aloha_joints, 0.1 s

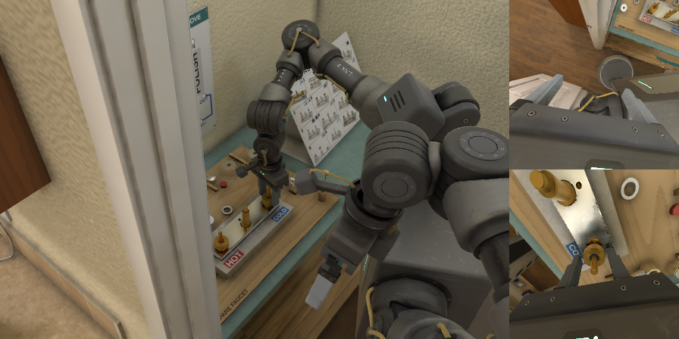R joints 101 47 -119 131 -69 -7 120, 390 -303 89, 0 0 -100, 78 -62 0, 46. L joints 14 143 67 131 -70 78 160, 196 244 554, 21 2 -98, -36 -93 -10, 110. Torso joints 754. Base. Camera 217 658 1129, 16 -70 -69, -98 -21 0
[0.248, 2.502, 1.175, 2.279, -1.227, 1.355, 2.798, 1.00, 1.768, 0.813, -2.076, 2.289, -1.205, -0.126, 2.092, 0.42, 0.754, 0.000, 0.000, 0.000]

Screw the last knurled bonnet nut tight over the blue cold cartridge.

[0.247, 2.501, 1.176, 2.280, -1.225, 1.355, 2.800, 1.00, 1.768, 0.811, -2.078, 2.287, -1.205, -0.125, 1.568, 0.42, 0.755, 0.000, 0.000, 0.000]
